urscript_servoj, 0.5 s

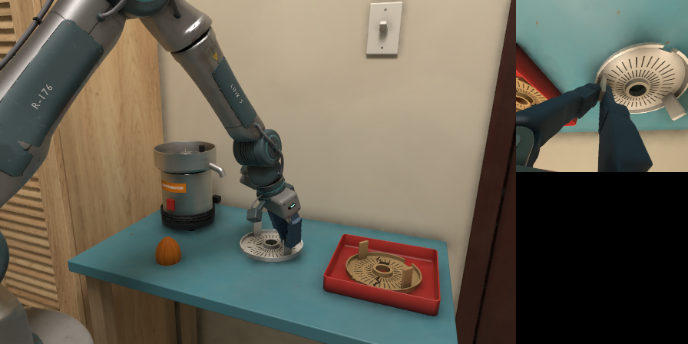R joints 30 33 110 -14 16 24, 543 -319 38, 27 -24 -93, 66 75 0, 5. Torso joints 43. Camera -249 -461 439, 92 26 -28, 27 -96 0
servoj([0.5288, 0.5790, 1.9173, -0.2385, 0.2841, 0.4118])
rq_move(241)
set_torso([0.043])

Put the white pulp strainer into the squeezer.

servoj([0.5224, 0.4562, 1.8843, -0.1611, 0.4369, 0.3302])
rq_move(255)
